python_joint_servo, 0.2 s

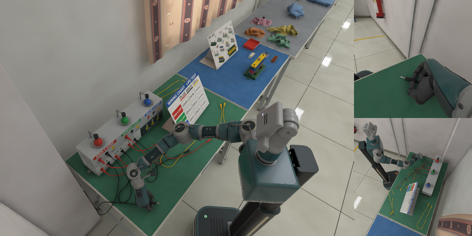R joints 64 17 -91 54 -58 70 119, 497 29 16, -45 -1 -89, -3 100 0, 1, tips 18 35 106, 19 56 108, 7 44 66, -10 41 58, -21 40 53. Torso joints 747. Base. Camera 403 467 1249, 0 -65 -76, -100 -5 5
arm.servo_j([1.125, 0.299, -1.589, 0.937, -1.005, 1.229, 2.085])
arm.gripper.move(0.001)
arm.move_thumb(0.018, 0.035, 0.106)
arm.move_index(0.019, 0.056, 0.108)
arm.move_middle(0.007, 0.044, 0.066)
arm.move_ring(-0.010, 0.041, 0.058)
arm.move_little(-0.021, 0.040, 0.053)
torso.move(0.747)
base.move(0.000, 0.000, 0.000)

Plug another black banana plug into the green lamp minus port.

arm.servo_j([1.135, 0.306, -1.587, 0.951, -1.003, 1.233, 2.097])
arm.gripper.move(0.000)
arm.move_thumb(0.018, 0.039, 0.104)
arm.move_index(0.019, 0.052, 0.106)
arm.move_middle(0.007, 0.044, 0.064)
arm.move_ring(-0.010, 0.042, 0.057)
arm.move_little(-0.021, 0.041, 0.052)
